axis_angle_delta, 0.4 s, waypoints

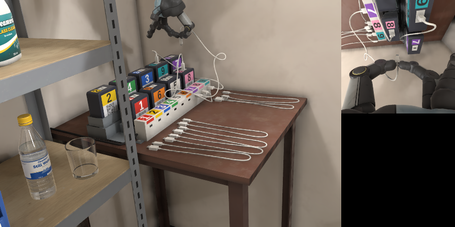R 773 -430 238, -7 -37 -92, 96 -26 3, 4, tips 0 -17 158, 30 127 155, 0 11 160, -30 126 156. Base. Camera 191 822 484, 43 -82 -37, -90 -43 -9

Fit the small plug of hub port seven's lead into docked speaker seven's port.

position: 4.3 -2.2 -3.5; rotation: 0.20 0.20 0.96 8.8; gripper: 0.0; thumb: 0.0 1.3 -0.8; index: 0.0 0.0 0.0; middle: 0.0 -2.1 -1.5; ring: 0.0 0.0 0.1
base: 0.0 0.0 0.0
